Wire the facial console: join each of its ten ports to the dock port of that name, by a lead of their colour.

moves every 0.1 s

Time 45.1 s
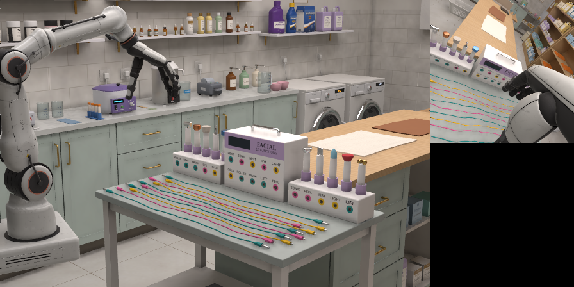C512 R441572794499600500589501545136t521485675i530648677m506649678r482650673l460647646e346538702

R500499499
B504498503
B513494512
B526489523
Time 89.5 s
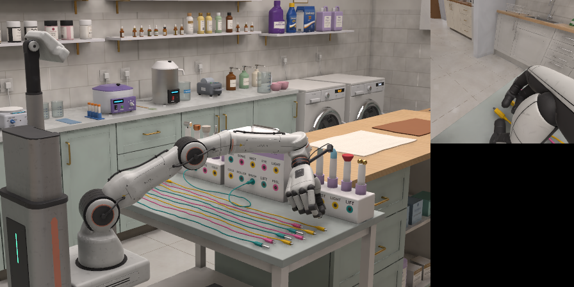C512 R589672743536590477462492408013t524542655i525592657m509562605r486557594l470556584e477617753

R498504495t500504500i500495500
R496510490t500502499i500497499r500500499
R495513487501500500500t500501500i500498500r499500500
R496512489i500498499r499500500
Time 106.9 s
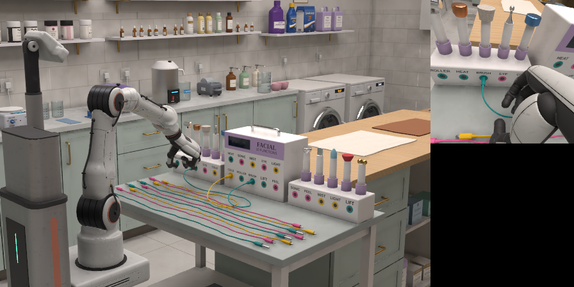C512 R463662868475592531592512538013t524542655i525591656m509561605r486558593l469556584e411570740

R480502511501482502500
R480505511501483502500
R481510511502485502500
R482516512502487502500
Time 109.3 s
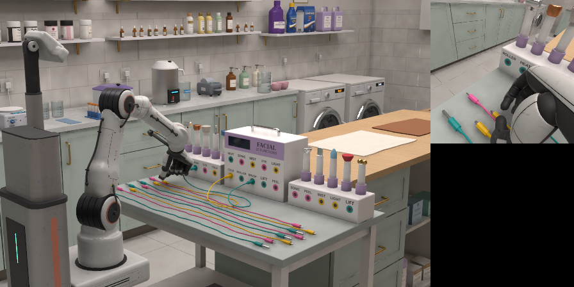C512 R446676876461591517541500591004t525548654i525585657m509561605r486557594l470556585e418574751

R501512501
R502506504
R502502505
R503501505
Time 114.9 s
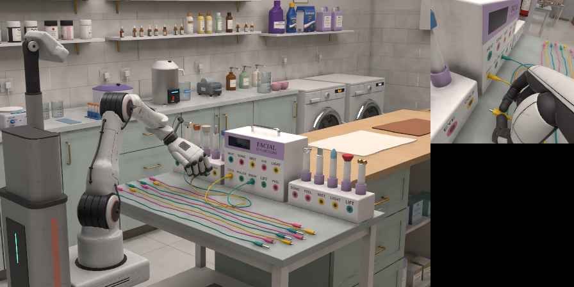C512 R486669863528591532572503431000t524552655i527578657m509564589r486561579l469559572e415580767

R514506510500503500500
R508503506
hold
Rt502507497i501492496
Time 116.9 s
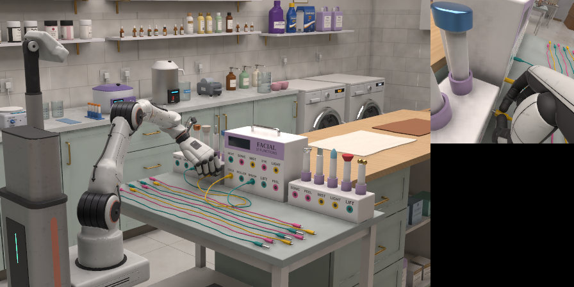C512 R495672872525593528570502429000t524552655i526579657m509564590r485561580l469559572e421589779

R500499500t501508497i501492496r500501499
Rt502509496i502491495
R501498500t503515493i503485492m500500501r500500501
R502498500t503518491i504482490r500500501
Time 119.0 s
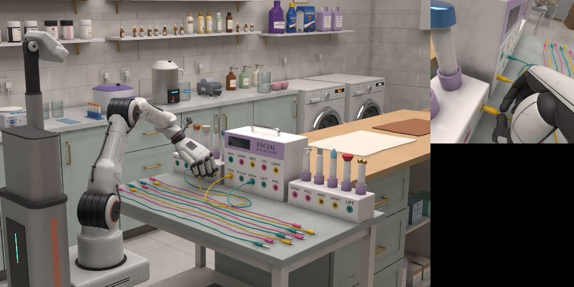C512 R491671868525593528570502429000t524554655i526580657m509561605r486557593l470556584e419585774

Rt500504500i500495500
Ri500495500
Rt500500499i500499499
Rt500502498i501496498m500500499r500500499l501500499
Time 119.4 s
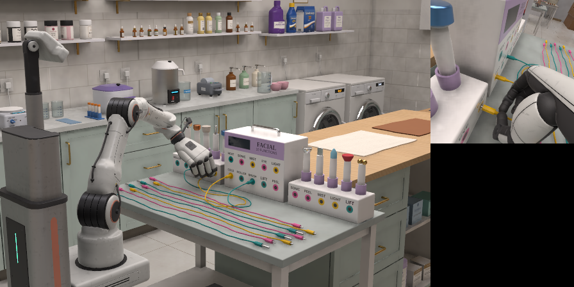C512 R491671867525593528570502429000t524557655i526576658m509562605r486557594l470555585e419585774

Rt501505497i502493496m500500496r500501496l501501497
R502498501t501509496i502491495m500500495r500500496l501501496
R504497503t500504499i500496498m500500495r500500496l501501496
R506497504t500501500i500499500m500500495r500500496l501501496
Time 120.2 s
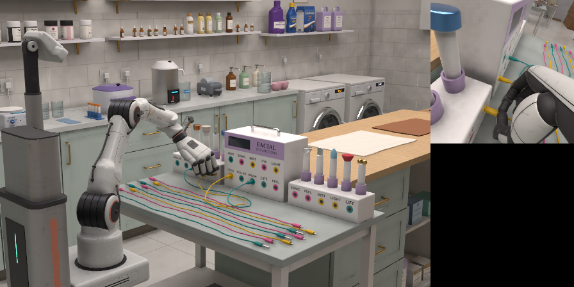C512 R492671869525593527570502428000t525558654i527574656m509563595r486558585l470558577e420587776

Rm500500496r500501496l500501497
Rm500500496l500501497
Rm500501497r499501497
R505500504i501492496m500501498
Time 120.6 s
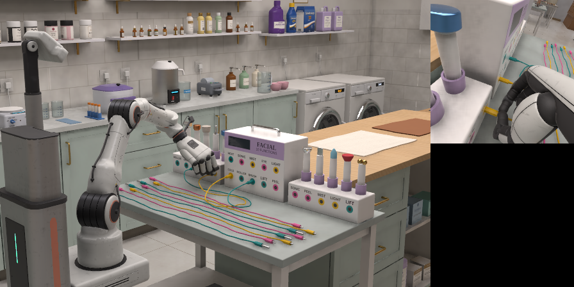C512 R493670869525593528570502428000t524558653i527574656m509563591r486559581l469559574e420587776

R502500501t501502498i501498498m500500502r500500502l501499502
R498500497t500492501i499509500m500499507r500498508l501498505
R497500496t500485503i498516501m500500509l501497509
R496498495t500486501i498515501m500499506l500499505
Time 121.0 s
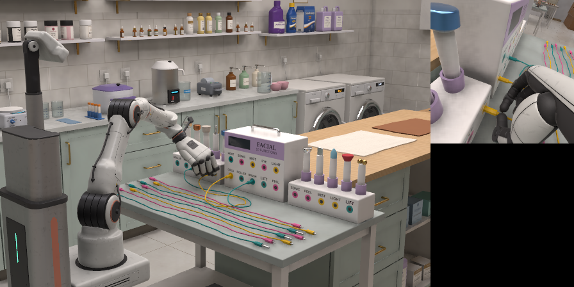C512 R492671869525593528570502429001t524550655i526583656m509563597r486557587l470557579e420586775

R495490493t500492500m500500503r500500503l500500504
R492482491500499501500m500500503r500500503
R485478492500495501500m500499506r500500503l500500502
R480479494500490500500r500500503l501499502
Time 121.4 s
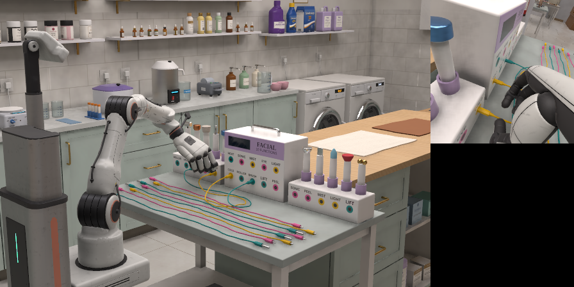C512 R488665866523593529572503431013t524542654i525591656m509562602r486557591l469557583e417582770

R477486498500486500500m500500503r500500503
R477493502501483501500r500500502
R478498504501482501500
R479499504501481501500
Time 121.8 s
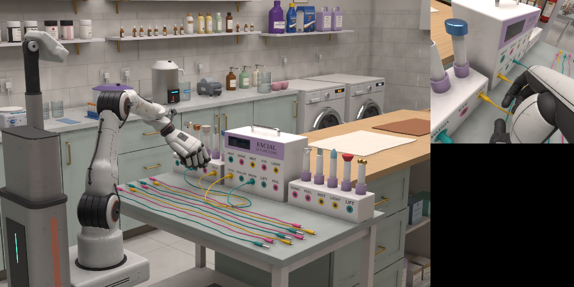C512 R478661868516593534587503450013t524542655i525591656m509562605r486557594l470556584e413577760

R478500505501481501500
R479500506501481501500
R479500506501482501500
R479499505501482501500
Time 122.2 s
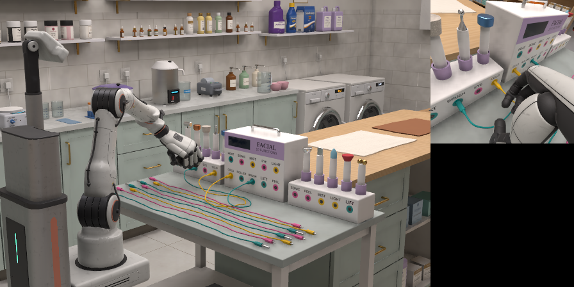C512 R469662871506593537596505473013t524542655i525591656m509562605r486557594l470556584e410573753

R479499505501481501500
R479500505501481501500
R480500505501482501500
R479500506501481501500
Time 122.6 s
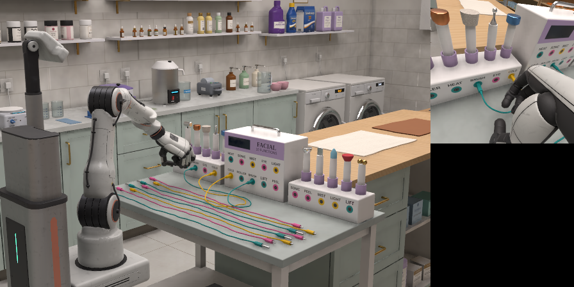C512 R459662873494592538600506501013t524542655i525591656m509562605r486557594l470556584e409571747

R480499506502481501500
R480500506502482501500
R480500506501482501500
R480500506501481501500
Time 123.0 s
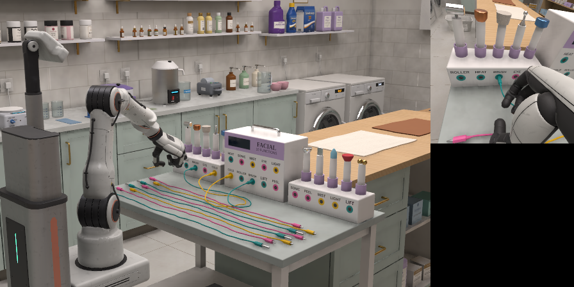C512 R448663877482592536595506532013t524542655i525591656m509562605r486557594l470556584e408570743

R480500506501481502500
R479501506501481502500
R480503507501482501500
R480506508501483501500
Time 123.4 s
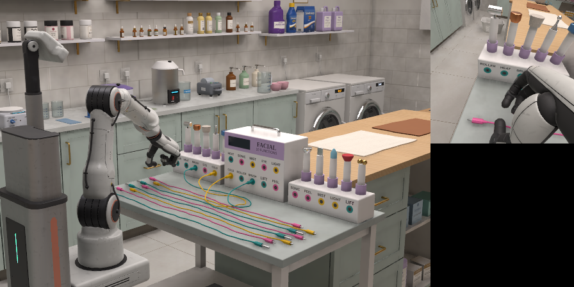C512 R439664880472591530582507557013t524542655i525591656m509562605r486557594l470556584e408570743

R480511509501485501500
R482516509501488501500
R487517507501493501500
R492515505501497502500
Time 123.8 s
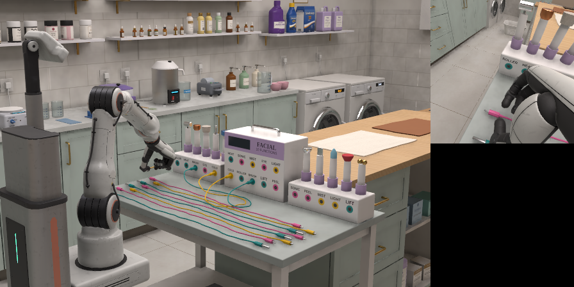C512 R431670884467591525570507571013t524542655i525591656m509562605r486557594l470556584e409572748

R496509502
hold
hold
hold
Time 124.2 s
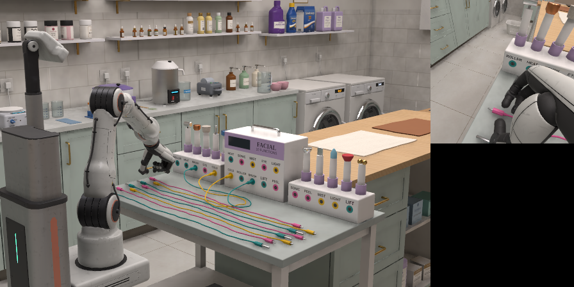C512 R429672885465590525570507571013t524542655i525591656m509562605r486557594l470556584e410572749

R503504502t500503500i500498500
R506509506500499499500t500501500i500499500
R507513507t500503499i500497499m500500498r500500498l500500499
R506513506500500500500t500502500i500497500m499500500r499500500l501500500
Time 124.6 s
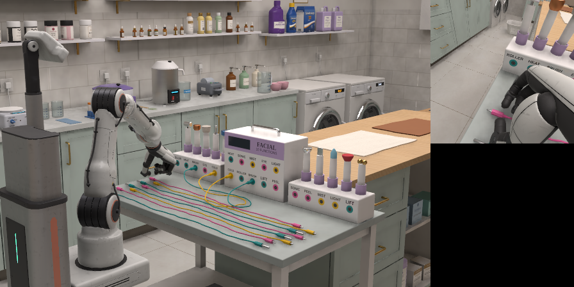C512 R431675887466591524569507572011t524544654i525590656m509562605r486557594l470556584e411573753

R505512503t500502499i500497499m499500500r500500499l500500499
R502511501t500500501i500499501m500500501r500500501l500500501
R500507499t500503501i500496501m500500501
R500504499
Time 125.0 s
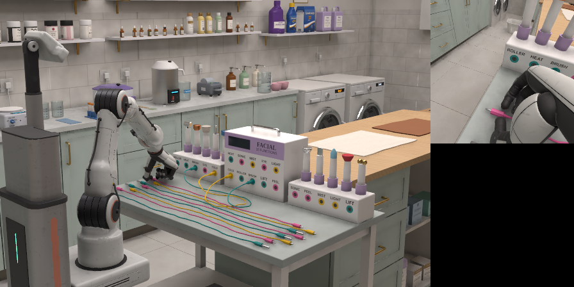C512 R433681888465591524569507572007t524546655i525587657m509562605r486557594l469556585e412575756

Rt500504500i501494500
Rt500504500i501494500
Ri501494500
R500499499t500503500i501494500
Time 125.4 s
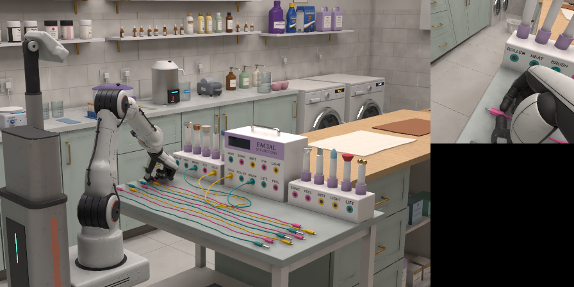C512 R433682888466591525569507572000t525551655i526581658m509561605r486557594l469556585e412575756

Rt500499499i500499499
Rt500502498i500497497m500500499r500500499l501500499
Rt501506497i501494496m500500496r500500496l501501496
Rt501509496i501492496m500500495
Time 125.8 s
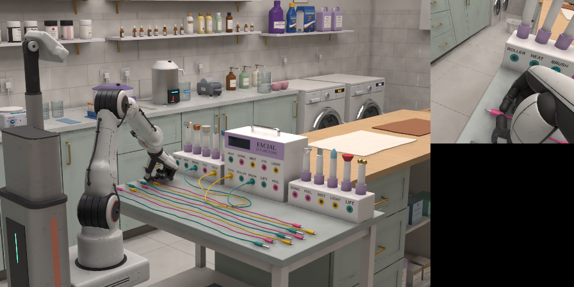C512 R433682888466591524569507572000t524551654i526579656m509562604r486557593l470556584e412575756

R500498498m500500495r500500496l501501496
R501492498t501506498i501494498m500500495r500500496l501501497
R501485498t500504499i500496499m500500496r500501496l501501497
R503476496500502500500m500500496r500501496l500501497
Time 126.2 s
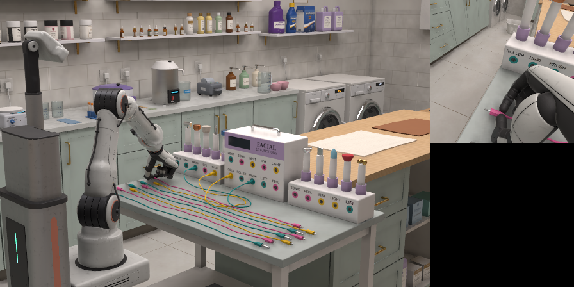C512 R433679888466591525569507572000t525551655i526578657m509562597r486557587l470557578e412574755

R505468494500504500500i501497498m500500496r500501496l500501497
R508462490500509500500t501504498i501496498m500500496r500501496l500501497
R510462486500514500500t501505497i501495497m500501496r500501496l500501497
R512463485500517499500t501506497i501494497l500501497
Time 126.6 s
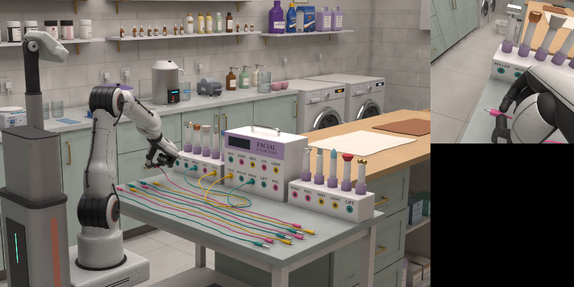C512 R436666885468590528576507564000t524551655i526578657m509562592r486558583l469559575e409571746

R513466485499519499500t501507497m500502498r499502498
R514468484499519499500t501508496i501493496
R515470483500519499500t501509496i501492496m500501499r499502499
R519473481500519499500
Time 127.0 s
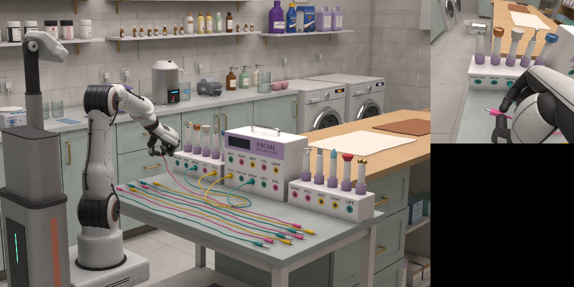C512 R442652879478591536591506541000t525552654i526578657m509564590r486560580l469560572e407570738

R523477478499519499500t501510496i502491496
R528484474499518499500
R534489470499518499500
R539499468499517500500
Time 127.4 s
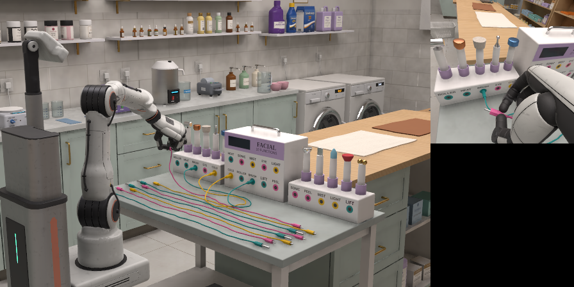C512 R455643868491591541599505511000t525552655i527578657m509564589r485561580l469560572e406569733

R541506466499515500500
R542511466499513499500
R542511466499513499500
R541512467499513499500
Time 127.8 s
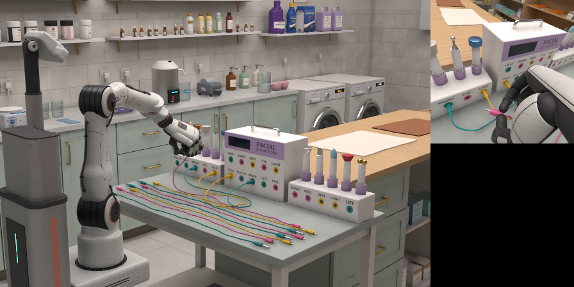C512 R473646854499591542599505491000t525552655i527578657m509564589r485561580l469560572e406568729

R541512467499512499500
R541512467499512499500
R542512466500513499500
R541512466500513499500
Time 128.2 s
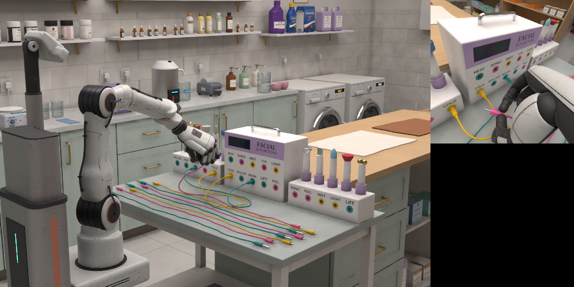C512 R489650842506591541597505475000t525552655i527578657m509564589r485561580l469560572e406568729

R540512467499513499500
R542512467499513499500
R541512467499512499500
R541512467499512499500
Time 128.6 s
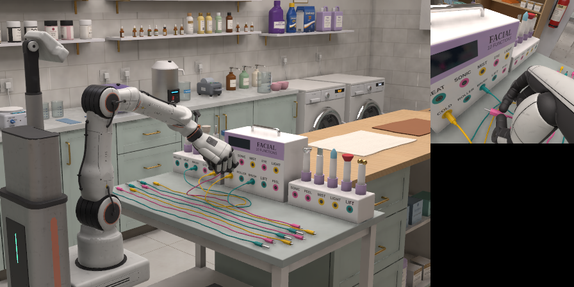C512 R509656826515591539590504456000t525552655i527578657m509564589r485561580l469560572e409569731

R541512467499513499500
R541511467499513498500
R540511467499513498500
R541512468500513499500
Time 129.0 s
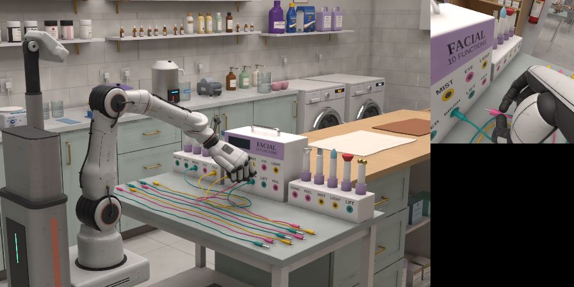C512 R525660813521591536582503443000t525552655i527578657m509564589r485561580l469560572e414570735

R541513470500512499500
R538514480499510499500
R533513495499507499500
R526512505
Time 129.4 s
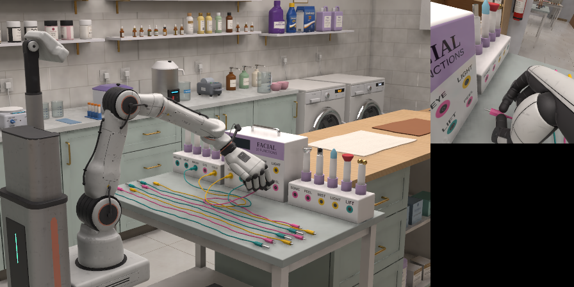C512 R544667803527591532571503430000t525552655i527578657m509564589r485561580l469560572e425572741

R516509509500502499500
R508504506
R502501502t502508496i501492495r500501499
Rt501505497i500495497m500500499
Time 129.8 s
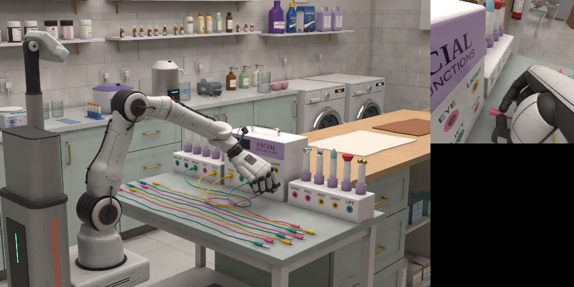C512 R549669806528591531570503429000t525552655i526578657m509564589r485561580l469560572e429575745

Rt501504498i500496498
Rm500500501r500500501
hold
R499499500l501499501
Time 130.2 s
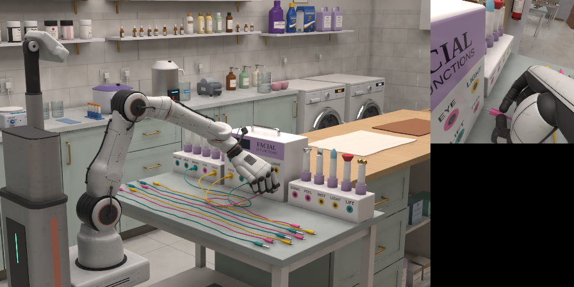C512 R549669806528591532570503429000t525552655i526578657m509564590r486561580l469560572e429575745

hold
hold
R499500499
hold
